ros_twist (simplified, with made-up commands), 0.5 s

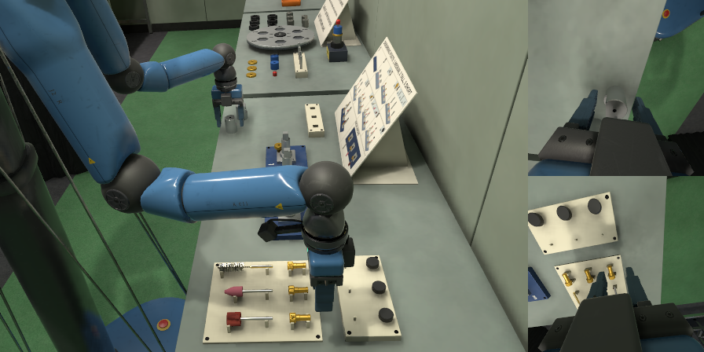R 443 -426 118, 0 0 -100, -26 -97 0, 36. L 429 397 34, 0 0 -100, -96 26 0, 64. Base. Camera 257 -886 707, 17 80 -57, 97 -24 -5

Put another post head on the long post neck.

right_twist: {linear: {x: 0.000, y: 0.000, z: 0.000}, angular: {x: 0.00, y: 0.00, z: 0.00}}
right_gripper: {position: 0.036}
left_twist: {linear: {x: 0.002, y: -0.001, z: -0.031}, angular: {x: 0.00, y: 0.00, z: -0.05}}
left_gripper: {position: 0.024}
cmd_vel: {linear: {x: 0.000, y: 0.000}, angular: {z: 0.000}}
